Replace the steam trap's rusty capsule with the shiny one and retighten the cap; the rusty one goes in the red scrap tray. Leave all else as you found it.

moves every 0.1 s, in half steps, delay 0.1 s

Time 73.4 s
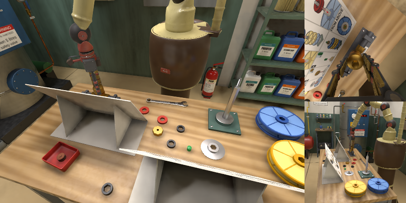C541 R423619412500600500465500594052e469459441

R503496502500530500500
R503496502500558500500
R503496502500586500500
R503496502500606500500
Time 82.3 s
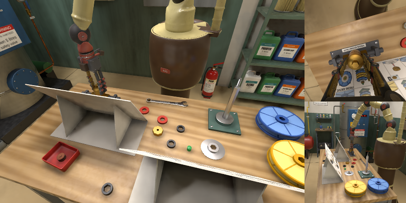C541 R422619412500600500584500445052e469460441

R504496501498614499500
R504496501498614499500
R504496501498614499500
R504496501498614499500
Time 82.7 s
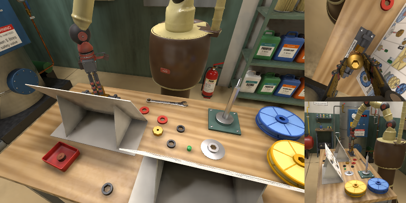C541 R423619413500600500518500402052e469459441

R503496500498614499500
R503496500498612499500
R503496500498612499500
R503496500498614499500
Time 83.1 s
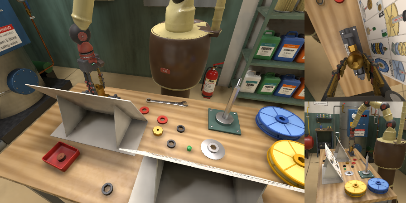C541 R423619413500600500442500419052e469460441

R503496500500614500500
R503496500500614500500
R503496500500614500500
R503496500500608500500
